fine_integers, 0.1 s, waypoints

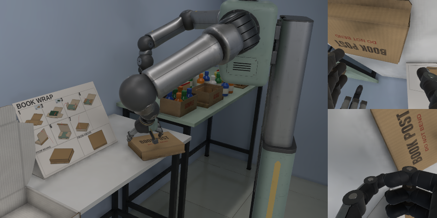R 469 -190 135, -7 19 -98, -34 92 21, 0, tips 0 1 145, 23 11 109, 0 12 108, -23 11 108. L 420 -13 100, 25 -64 -72, 81 55 -20, 112, tips 0 65 146, 23 -65 147, 0 -65 147, -23 -65 147. Base. Camera 43 1305 704, 21 -92 -34, -97 -23 4
46920,-19012,13477,5431,-30387,-3187,0,0,64,14504,2303,1094,10868,0,1152,10821,-2303,1091,10811,41974,-1266,9961,10839,22505,-6758,11182,0,6501,14571,2303,-6501,14658,0,-6451,14672,-2303,-6483,14686,0,0,0

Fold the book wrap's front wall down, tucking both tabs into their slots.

46884,-18981,13425,5433,-30396,-3184,0,0,62,14467,2303,1126,10859,0,1158,10881,-2303,1119,10807,40117,458,12502,10492,22535,-6489,11516,0,6601,14471,2303,-6401,14658,0,-6351,14672,-2303,-6383,14686,26,35,8
